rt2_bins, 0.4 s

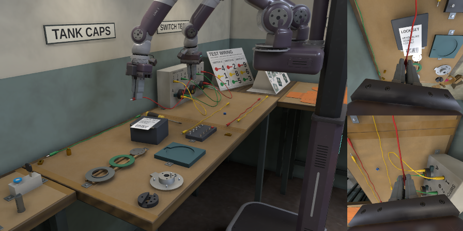R 468 34 190, 3 -18 -98, 99 14 1, 9. L 477 451 189, 3 17 -98, -99 16 0, 9. Base. Camera -208 1263 468, 51 -80 -32, -84 -54 -2

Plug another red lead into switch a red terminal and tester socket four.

0 128 127 128 128 128 128 255 128 127 128 128 128 128 254 103 78 128
